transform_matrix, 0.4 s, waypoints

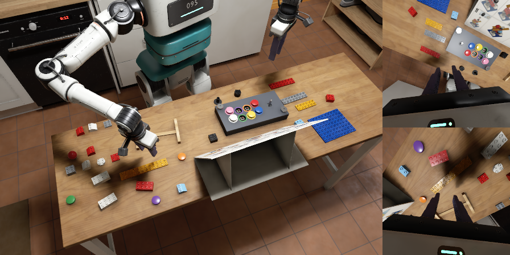R 392 -375 90, -7 16 -98, -90 -43 0, 43. L 380 250 232, 0 0 -100, 30 -95 0, 37. Base. Camera 928 -543 1046, -46 31 -83, 57 82 -1
right matrix: 0.422 -0.904 -0.072 0.392 -0.890 -0.428 0.160 -0.375 -0.175 -0.004 -0.985 0.090; gripper: 0.043
left matrix: 0.953 0.304 -0.001 0.380 0.304 -0.953 -0.005 0.250 -0.002 0.004 -1.000 0.232; gripper: 0.037
base: 0.000 0.000 0.000

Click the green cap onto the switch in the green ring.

right matrix: 0.362 -0.932 -0.023 0.378 -0.930 -0.362 0.066 -0.540 -0.069 -0.003 -0.998 0.081
left matrix: 0.953 0.304 -0.001 0.380 0.304 -0.953 -0.003 0.250 -0.002 0.003 -1.000 0.232
